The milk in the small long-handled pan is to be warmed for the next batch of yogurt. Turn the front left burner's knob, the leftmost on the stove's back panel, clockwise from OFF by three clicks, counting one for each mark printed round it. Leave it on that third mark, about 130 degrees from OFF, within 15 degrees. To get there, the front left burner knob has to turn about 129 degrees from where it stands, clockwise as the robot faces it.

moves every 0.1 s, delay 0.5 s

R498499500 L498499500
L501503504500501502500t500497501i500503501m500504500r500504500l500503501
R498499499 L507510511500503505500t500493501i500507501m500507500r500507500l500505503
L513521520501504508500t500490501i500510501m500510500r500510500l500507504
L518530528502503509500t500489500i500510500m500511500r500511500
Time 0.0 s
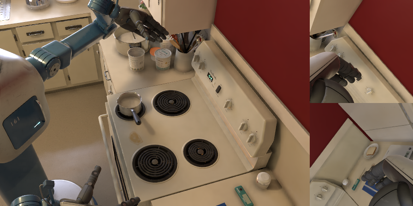C544 R464719376547528584578530446136t521485675i530648677m506649678r482650673l460647646e341780327 L498677538570538439453460421136t521515675i530352677m506351678r482350673l460353646e423719628

L519535532504501508500t500490500i500510500m500511500r500511500l501506503
L518537533506498504500t500490500i500510500m500511500r500511500l501506503
L515538531507495501500t500490500i500510500m500511500r500510500l501508503e483530500
L513539530508493498500t500494500i500509500m500505500r500505500l500509503e478530501
L512539530508490495500t500495500i500504500m500505500r500505500l500507503e475530500
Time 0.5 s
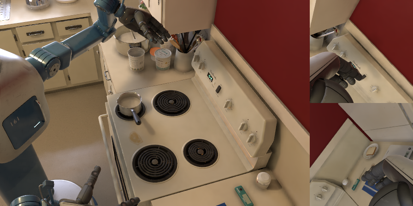C544 R464719376547528584578530446136t521485675i530648677m506649678r482650673l460647646e341780327 L503685545562546437453457423122t522505677i530363678m506362678r482361673l460360650e421728628

L512540530509488493500t500499500i500499500m500501500r500504500l500505502e473531499
L512540530509487492500t500490500i500503500m500504500e471529499
L511541530509486492500t500499500i500501500m500501500r500501500e470525499
L511541530509485491500t500494500i500503500m500502500e469521500
L511541529509484490500t500502500i500500499e471517500
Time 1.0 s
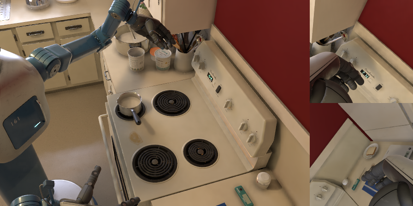C544 R464719376547528584578530446136t521485675i530648677m506649678r482650673l460647646e341780327 L512706562566554447460465415096t522493677i530377678m506375678r482374673l461372654e411746628

L511541529509484490500e475513500
L512541529508484491500i500499500e482509499
L513540530508483492500e491505500
L513540530507483492500t500501500e498503499
L514540530507483492500e504502499
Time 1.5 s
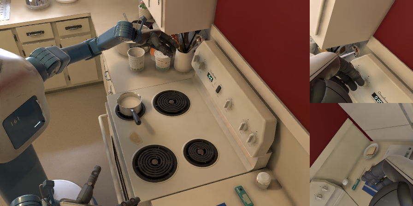C544 R464719376547529584578530446136t521485675i530648677m506649678r482650673l460647646e341780327 L520727580582550473477484404087t522487677i530379678m506378678r482377673l461374655e395759627

L515540530507484493500e510505495
L515537528506485495500e513520485
L514533526505486496500e514536474
L512527521504489497500e512540470
L509520516503491498500e510535472
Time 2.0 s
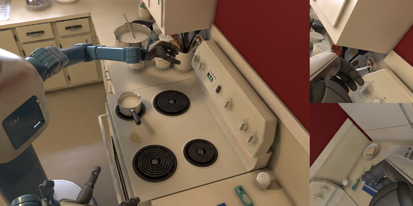C544 R464719376547529584578530446136t521485675i530648677m506649678r482650673l460647646e341780327 L529749597592540503504500400090t521489677i530378678m506378678r482377673l461374655e389763627

L505511510e508524479
Le505511490
R498499500 L498499500500499499500
hold
L499498500l500499500
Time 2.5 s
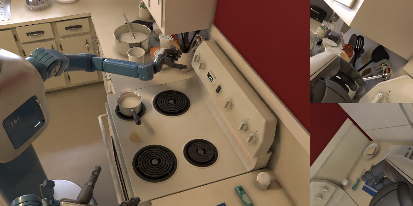C544 R465719376547529584578530446136t521485675i530648677m506649678r482650673l460647646e340780327 L536765611590534526525508404090t521489677i530378678m506378678r482377673l461374655e393778616

L504498504t500496500i500504500m500504500r500504500l500503500
L510498510t500493500i500507500m500507500r500507500l500506500
L516499515t500490500i500510500m500510500r500510500l500508499e513494501
L521500518500499500500t500489500i500511500m500511500r500511500e517492501
L523500517t500490500i500511500m500511500r500511500l499505499e519493499
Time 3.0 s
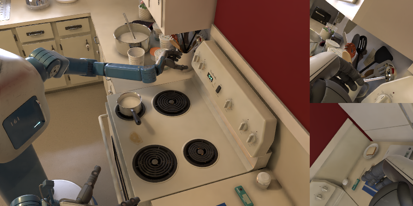C544 R464719376547529584578530446136t521485675i530648677m506649678r482650673l460647646e341780327 L536767613590533529528508404090t521489677i530378678m506378678r482377673l461374655e394781613

R498499499 L522501514t500490500i500511500m500511500r500511500l499507500e519494498
L517501510t500491500i500511500m500511500r500511500l500510500e516495498
L512501507500499500500t500491500i500511500m500511500r500511500l500510500e513497497
L508500504t500491500i500511500m500511500r500511500l500510500e511498497
L506500503t500490500i500511500m500511500r500511500l500511500e509498498
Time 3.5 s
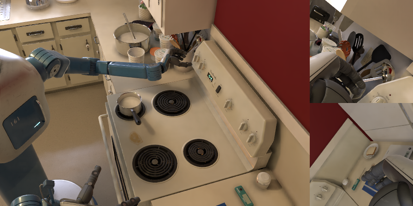C544 R465718376547529584578530446136t521485675i530648677m506649678r482650673l460647646e341780327 L546767620590533529528508404063t522476677i530391678m506392678r482391673l461384655e399778613

L504499502t500490500i500511500m500511500r500511500l500511500
L502499501t500489500i500511500m500507500r500511500l500511500
Lt499489500i500506500m500506500r500505500l500511500
Lt500500499i500502499m500501499r500504500l500509500
Lt500498498i500503498m500503499r500506500l501509500
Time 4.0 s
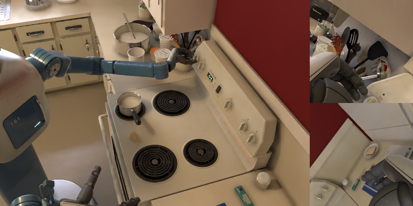C544 R464719376547529584578530446136t521485675i530648677m506649678r482650673l460647646e340780327 L553769624590533530529508405032t522462677i530409678m506409678r482408673l461400655e405777613

Lt501494497i500506498m500503499
Lt501488497i500508498m500504499
hold
L499498499t500493498i499507498m500503499r500501500l500502500
Lt500493498i499508498m500504499r500501500
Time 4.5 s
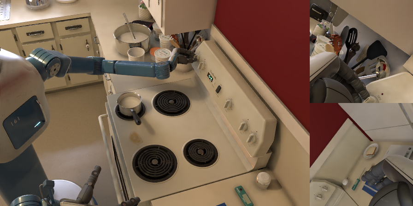C544 R464719376547529584578530446136t521485675i530648677m506649678r482650673l460647646e340780327 L554769624590533530529508405013t522452676i530418678m506418677r482419673l461416655e405777612

Lt500492498r500502500l500502500
L499498499503501500500t501492498m500504499
L499499499507502502500i500509497m500505498l500502500
L499499498513503504500
L499499498517503505500m500504499l500501500e500484512
L500499498519504506500t500491497
